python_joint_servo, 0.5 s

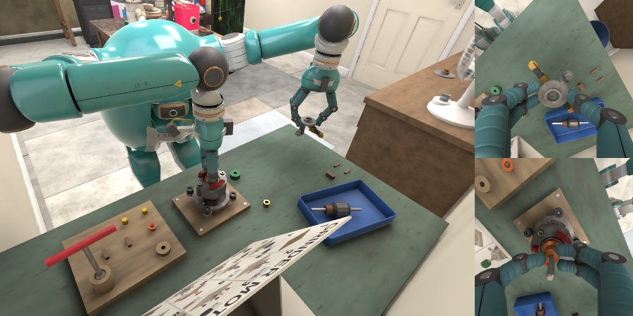R joints 134 56 -76 105 107 -92 -76, 471 -54 113, 3 2 -100, -91 40 -2, 12, tips 0 -19 130, 12 10 131, -12 11 131. L joints 132 86 -73 111 -67 101 113, 461 248 158, 0 -1 -100, 57 82 0, 35, tips 0 26 145, 12 -25 146, -12 -27 147. Torso joints 316. Base. Camera 854 -263 526, -62 45 -65, 54 84 7
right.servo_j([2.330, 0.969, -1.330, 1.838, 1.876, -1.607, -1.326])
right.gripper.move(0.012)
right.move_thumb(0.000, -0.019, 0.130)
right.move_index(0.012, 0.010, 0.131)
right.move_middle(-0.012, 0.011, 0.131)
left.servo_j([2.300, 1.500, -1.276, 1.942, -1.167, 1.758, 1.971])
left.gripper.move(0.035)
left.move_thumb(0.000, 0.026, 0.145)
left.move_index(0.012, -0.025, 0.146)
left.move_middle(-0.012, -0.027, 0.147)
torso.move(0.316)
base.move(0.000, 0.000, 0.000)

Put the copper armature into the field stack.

right.servo_j([2.329, 0.969, -1.331, 1.838, 1.875, -1.607, -1.326])
right.gripper.move(0.030)
right.move_thumb(0.000, -0.024, 0.130)
right.move_index(0.012, 0.022, 0.131)
right.move_middle(-0.012, 0.021, 0.131)
left.gripper.move(0.020)
left.move_thumb(0.000, 0.014, 0.142)
left.move_index(0.012, -0.018, 0.144)
left.move_middle(-0.012, -0.018, 0.145)
